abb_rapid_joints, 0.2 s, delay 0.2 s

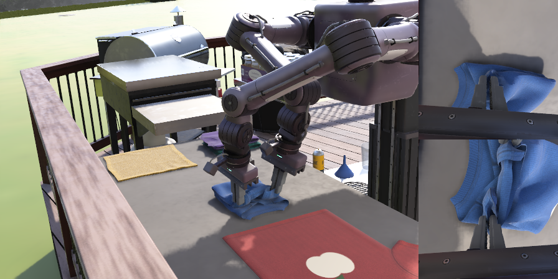R joints 98 -16 -117 89 -76 4 169, 378 61 843, 14 -23 -96, 39 -88 27, 4. L joints 98 25 -121 87 -52 20 -13, 499 71 843, -10 -24 -96, 22 -95 22, 5. Torso joints 718. Base. Camera 989 1122 1375, -35 -89 -30, -92 39 -7
T_ROB_R: MoveAbsJ [98.2,-15.6,-117.0,88.5,-76.1,3.8,168.8], vmax, fine, tool0;
T_ROB_R: g_MoveTo 3.6;
T_ROB_L: MoveAbsJ [97.6,24.7,-120.6,87.0,-52.5,19.6,-13.1], vmax, fine, tool0;
T_ROB_L: g_MoveTo 4.8;
Set_torso [718.3];
Set_base [0.0,0.0,0.0];

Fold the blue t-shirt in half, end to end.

T_ROB_R: MoveAbsJ [97.1,-17.5,-118.1,86.2,-76.5,3.8,168.6], vmax, fine, tool0;
T_ROB_R: g_MoveTo 0.2;
T_ROB_L: MoveAbsJ [96.4,25.6,-120.7,87.1,-51.1,18.9,-13.6], vmax, fine, tool0;
T_ROB_L: g_MoveTo 6.4;
